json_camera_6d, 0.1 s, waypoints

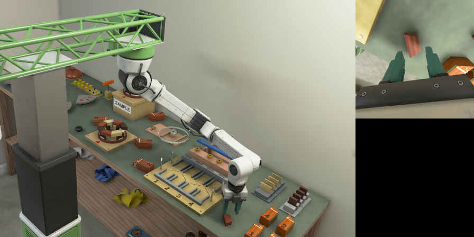R 223 389 1557, -10 87 47, 99 4 13, 44. Base. Camera 1126, 10 -87 -48
{"arm": {"position": [0.223, 0.389, 1.557], "rotation": [-0.099, -0.483, 0.870, 0.990, 0.039, 0.134], "gripper": 0.044}, "base": [0.000, 0.000, 0.000]}

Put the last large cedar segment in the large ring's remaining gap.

{"arm": {"position": [0.214, 0.425, 1.581], "rotation": [-0.109, -0.485, 0.868, 0.989, 0.035, 0.145], "gripper": 0.044}, "base": [0.000, 0.000, 0.000]}
